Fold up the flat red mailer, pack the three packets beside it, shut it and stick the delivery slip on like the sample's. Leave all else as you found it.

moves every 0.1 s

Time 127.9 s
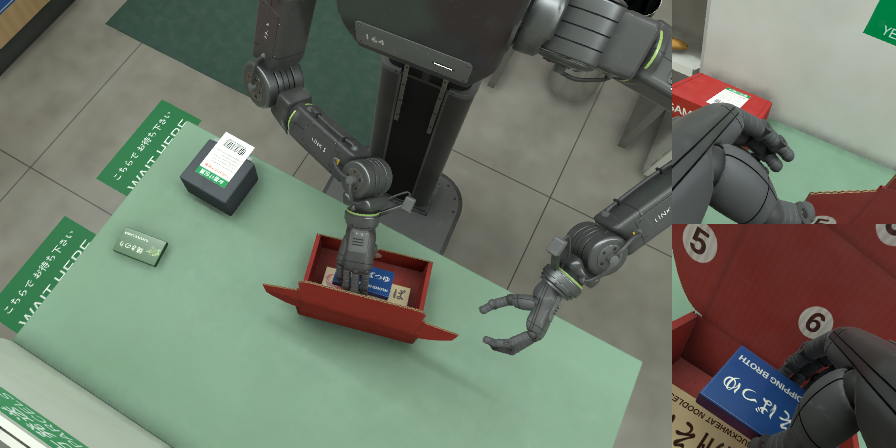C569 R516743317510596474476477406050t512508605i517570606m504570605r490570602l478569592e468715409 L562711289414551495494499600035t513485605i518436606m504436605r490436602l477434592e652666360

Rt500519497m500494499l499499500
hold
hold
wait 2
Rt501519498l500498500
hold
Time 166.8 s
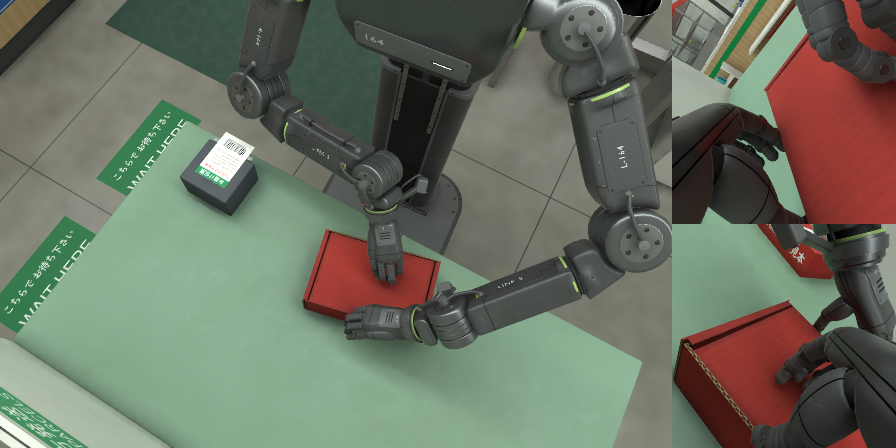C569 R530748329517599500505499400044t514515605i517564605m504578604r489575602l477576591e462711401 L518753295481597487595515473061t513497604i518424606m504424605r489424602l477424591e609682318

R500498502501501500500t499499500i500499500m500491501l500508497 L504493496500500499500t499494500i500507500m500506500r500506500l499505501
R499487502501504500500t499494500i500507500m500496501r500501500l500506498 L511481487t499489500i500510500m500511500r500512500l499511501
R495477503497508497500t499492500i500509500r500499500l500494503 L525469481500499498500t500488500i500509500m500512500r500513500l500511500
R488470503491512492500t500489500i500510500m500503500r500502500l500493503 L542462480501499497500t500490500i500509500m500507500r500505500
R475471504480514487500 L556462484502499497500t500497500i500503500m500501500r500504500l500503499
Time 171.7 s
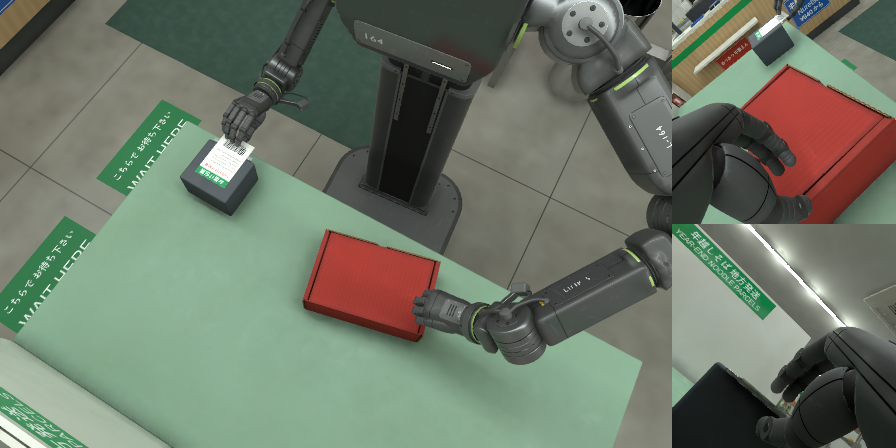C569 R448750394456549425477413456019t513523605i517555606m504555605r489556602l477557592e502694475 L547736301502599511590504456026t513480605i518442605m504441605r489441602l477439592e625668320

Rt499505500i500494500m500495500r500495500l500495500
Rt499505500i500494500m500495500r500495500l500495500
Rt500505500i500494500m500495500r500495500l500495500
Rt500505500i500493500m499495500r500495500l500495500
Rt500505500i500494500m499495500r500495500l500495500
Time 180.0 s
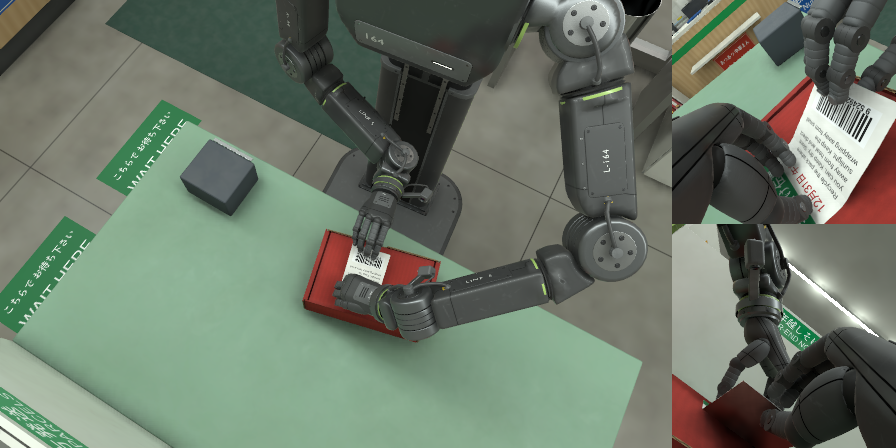C569 R518740329472550418484413453013t513526604i518552605m504552605r490547601l477549592e482718428 L512747311502599511590503456026t513480604i518442605m503441605r489441602l477439592e598681314

Rt499492500i500504500m499503500r500508501l500506500
Rl500506500
Rr500504500
R500500501t499500500
R499501500
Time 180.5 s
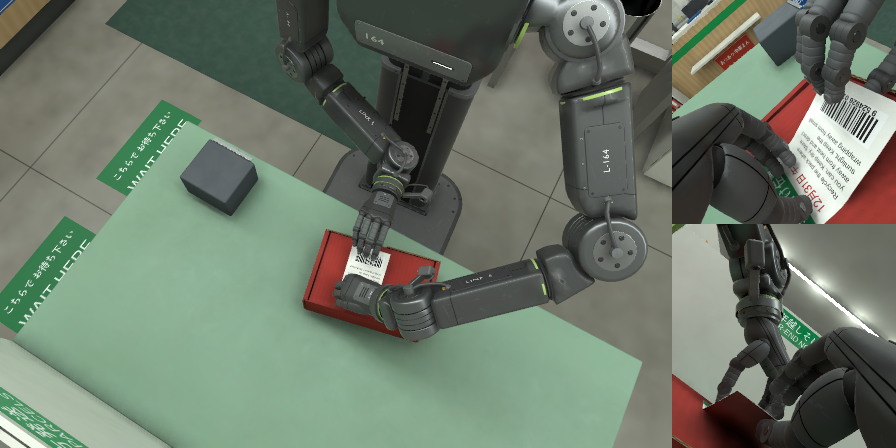C569 R518740329472550418484413453021t513520604i518554605m503553605r490554602l477556592e482718428 L512747311502599511590503456026t513480604i518442605m503441605r489441602l477439592e598681314

Rt499502500 Lt498501500
Rt500502501
Rt499503501 Lm501500501
R500500501 Lt498501501
Rt499502500
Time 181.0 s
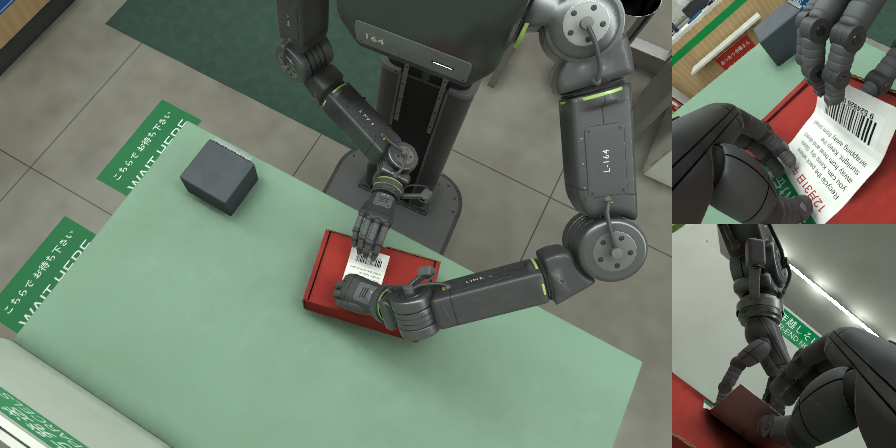C569 R518740329472550418484413453017t513524605i518554605m503553605r490554602l477556592e482718428 L512747311501599511590504456026t513480604i518442605m504442605r489441602l477439592e598681314

hold
hold
Rt499501499 Lm500499500
hold
R500501501 L501500502t497501500m499499500
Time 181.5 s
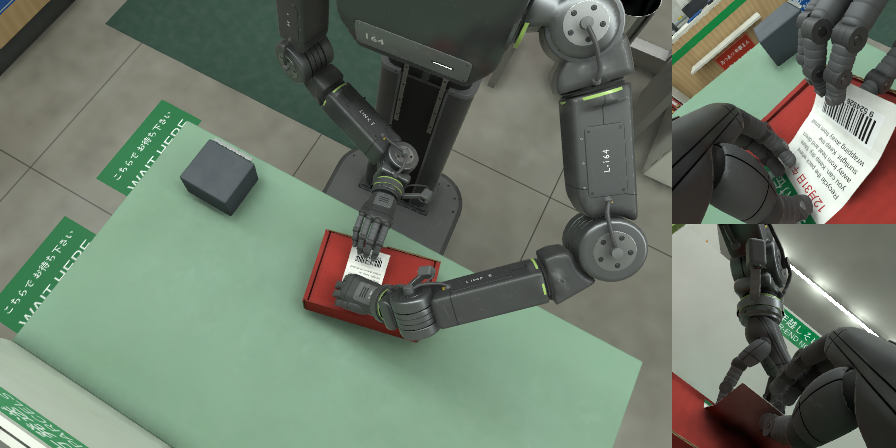C569 R518740329472550418484413453016t512525604i518554605m503553605r490554602l477556592e482718428 L512747311502599511590503456025t513480605i518442605m504442605r489441602l477439592e598681314

R500502502 L501494503
R500504502 L502489508
R500506503 L504486517t500501500
R500506504t500499501 L506491523t501500500
R500505504 L507498524t502500500
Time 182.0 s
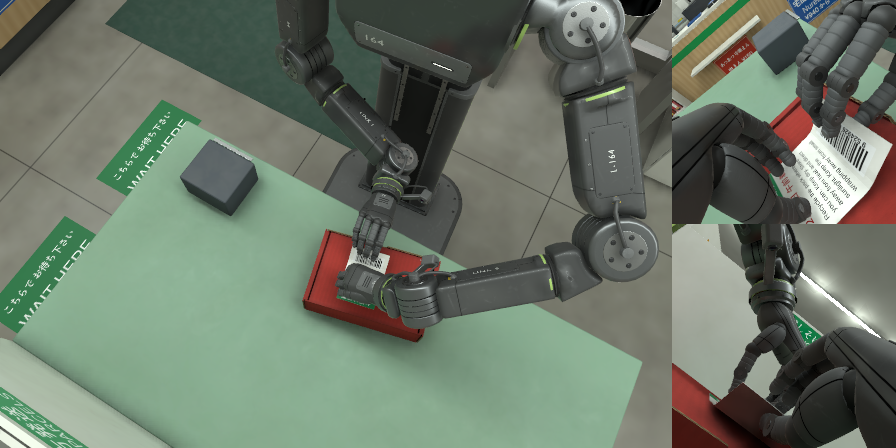C569 R518742329472550418484413453016t513525604i518554605m503553605r490554602l477556592e483718428 L514744316501599511590503456026t511481605i518442605m503441605r489441602l477439592e601680314

R500504503 L505507518
L502514511
Rt499500500 L501516505
L500515502
R500499502 L500511501
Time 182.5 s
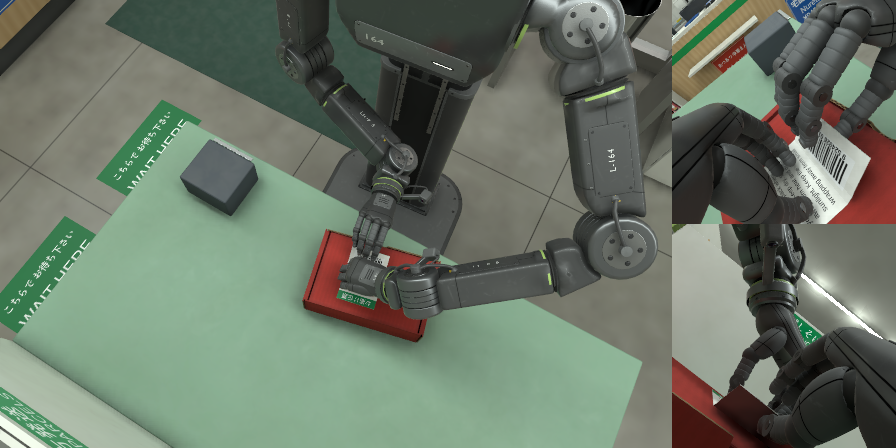C569 R518743330472550418484413453018t513523605i518554605m503553605r490554602l477556592e483718428 L515747319501599511590504456027t513481605i518442605m503441605r489441602l477439592e602681315

R501500504t499501499 Lt500499500
R501500506 Lm501500500
R502499508
R503498511t499504499 Lt500496500i500501500m500501500
R504497515 Lt500491498i500504499m500502499
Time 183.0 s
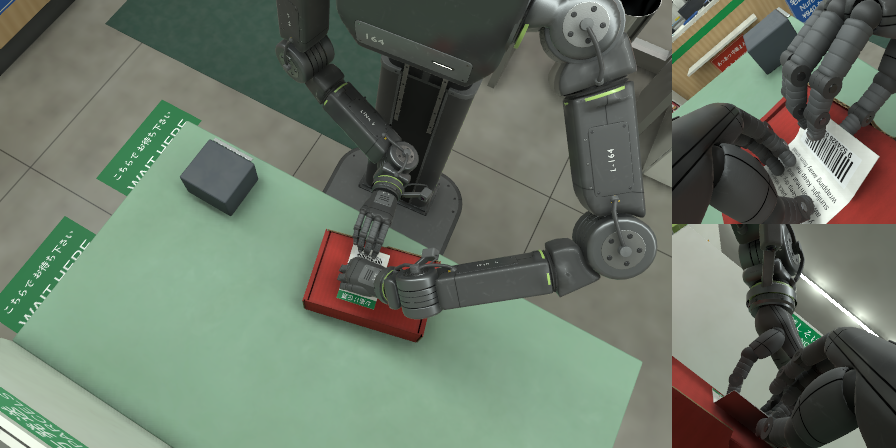C569 R519743331472550418484413453020t512521605i518554605m503553605r490554602l477556592e483718428 L514747319502599510590503456025t515480604i518442605m504441605r489441602l477439592e602681315

R505495519t499505498 Lt500485496i499507498m499504499
R506494521t500506498
R506494521t501504499 Lt497493499i500502500m500502501r500505501l500505500
R504495517t501500500 Lt498511503i501494502m500497503r500499501l499500500
R503495512t501499501 Ll500499500
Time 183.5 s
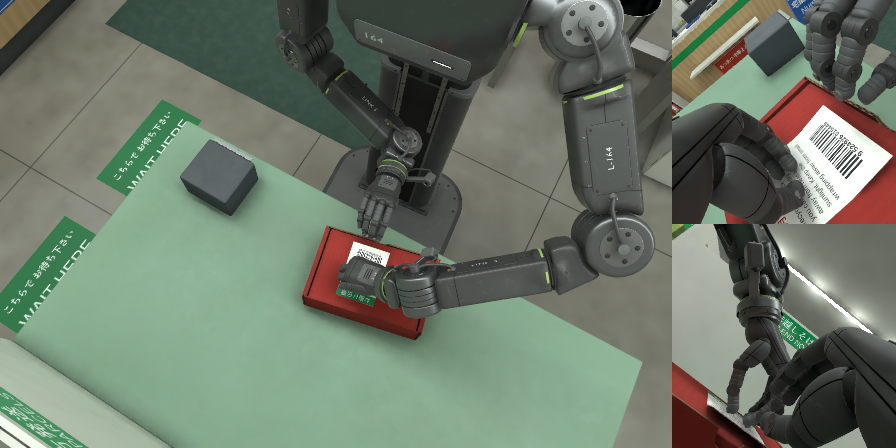C569 R520741339472550418484413453015t513526604i518554605m503553605r490554602l477556592e482717434 L514748319500599510590505456011t514469602i518446604m504445603r489444601l477441592e602682316

R502497507t500499501 Lt499512503i500494501m499494503r500496502
Lt499514503i500494501
Lt498515503i500495501m499494503r501496502
Lt498516503m499494504r501496502
Lt499518503m500493504r501495502
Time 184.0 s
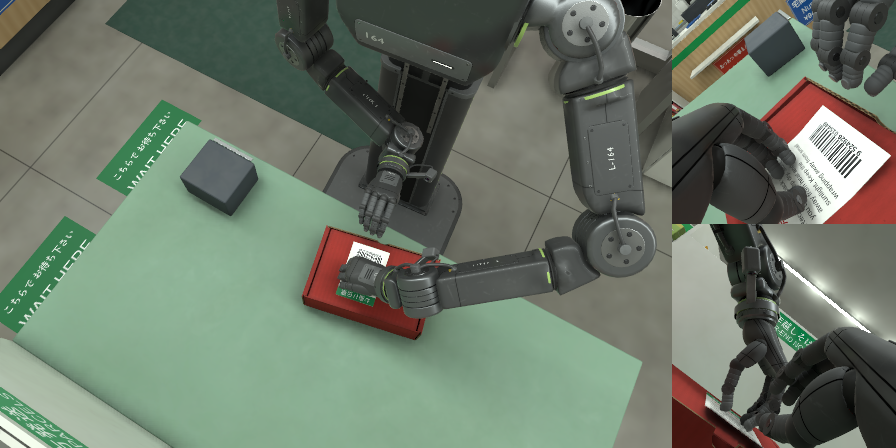C569 R521741341472550418484413453016t513525605i518554605m503553605r490554602l477556592e482717435 L514748319500599510590504456019t513473603i518440606m503444604r490442602l477440592e602682316

Lt499518503i500501500m500492504
Lt499518503r500496501
R500500498 Lt499518503m500491504
R500501498 Lt498518502i500501500m499490504r499497500
Lt498518501r499500499
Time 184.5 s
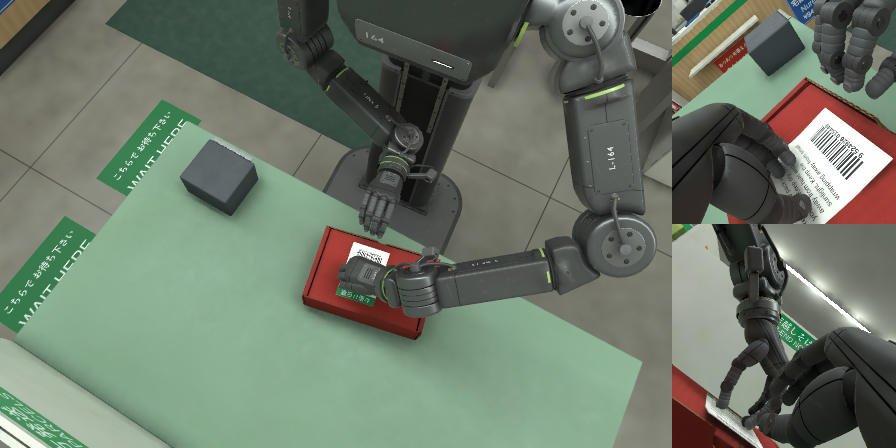C569 R521741340472550418484413453016t513525605i518554605m503553605r490554602l477556592e482717435 L514747319501599510590504456025t513480605i518441606m503443606r490438603l477440592e602682315

Lt499517501m500490503r499502499
Lr500503499
Lm500490502
Lt499511500
hold
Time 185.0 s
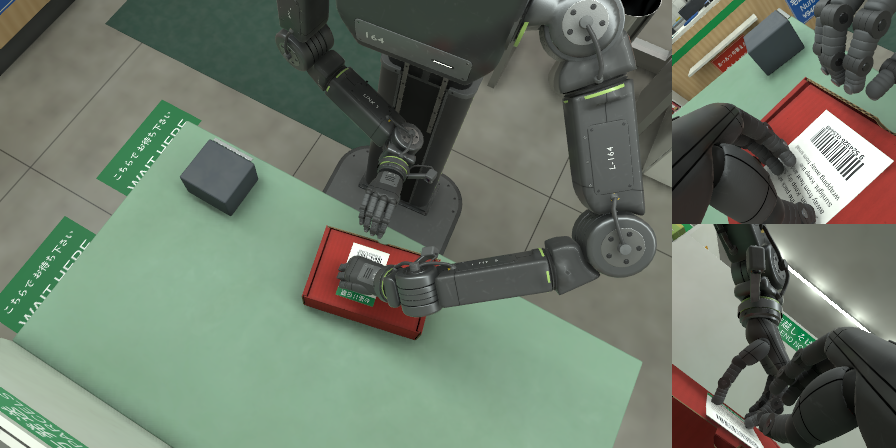C569 R521741340472550418484413453016t513525605i518554605m503553605r490554602l477556592e482717435 L514747319502600510590503456033t512486605i518441606m503439606r490441602l477440592e602681315

Lt500507500
Lt500505501
R499501499501499500500 Lt500503501m500495502
R501506508510495498500 L502503501t500502501
R502513520521489495500 L502494500t500501500m500496501
R504520526525486493500 L499491495t501500500m500497501
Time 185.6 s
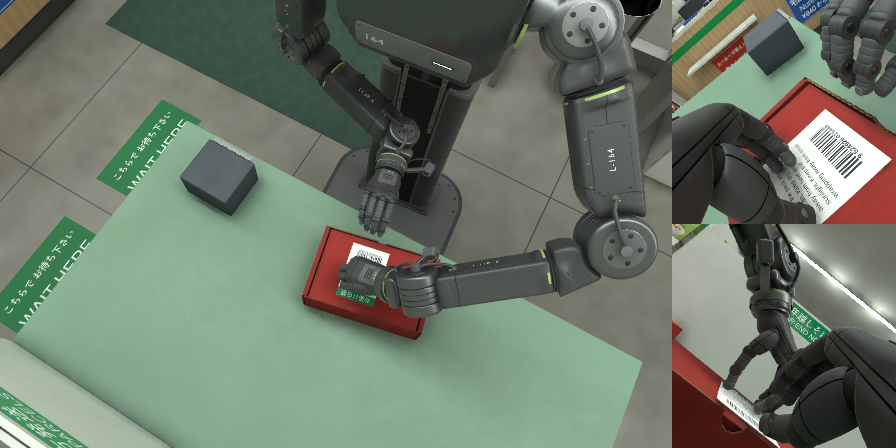C569 R522744343479562424485421440016t513525605i518554605m503553605r490554602l477556592e480716438 L515747319502599511590503456035t512487606i518441606m503436607r490441602l477440592e602681315

R504525524523487494500 L495489490t501498500
R502529512515491496500 L493491485501501500500t501495499m500504499
R498530498 L492496483t500494499m500505499
R497524492 L494502484500501500500m500505499
R497513493 L495508488
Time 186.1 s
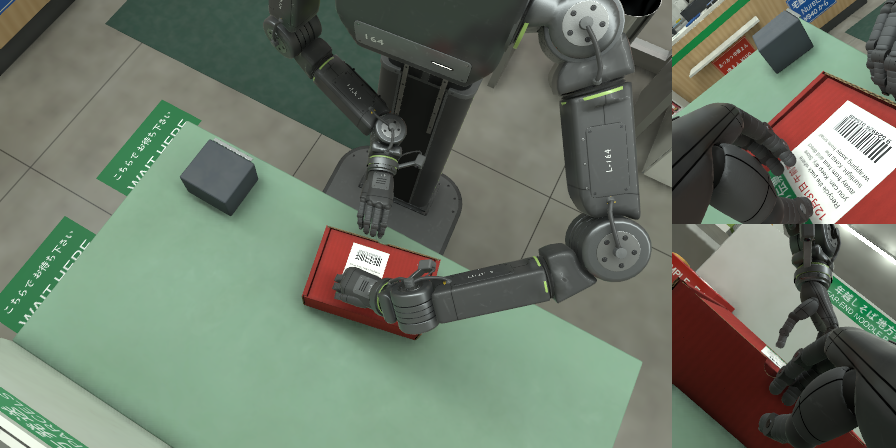C569 R522755346489574434489433426016t513525605i518554605m503553605r490554602l477556592e476715442 L512745313502599512589504455027t513481605i518441606m503441606r490441602l477440592e599680314

L498510494m500501499
L499509499
R500500501 L502507508e501500500
L505504517
L509504528
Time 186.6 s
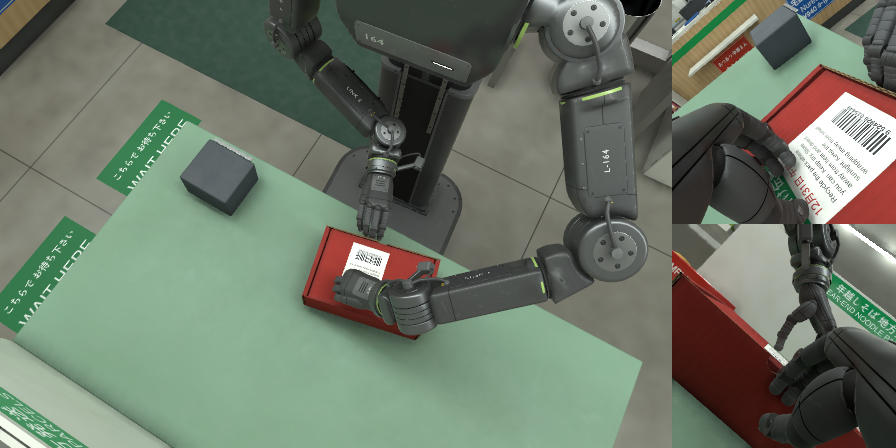C569 R522756346489574434489433426016t512525605i518554605m503553605r490554602l477556592e476715441 L512747314502599511589503455027t509481604i518441606m503441605r490441602l477440592e598681314

L511505536t503499500
L513505541t504499501
L513505543t505500501
L513505540t506500501
L511504535
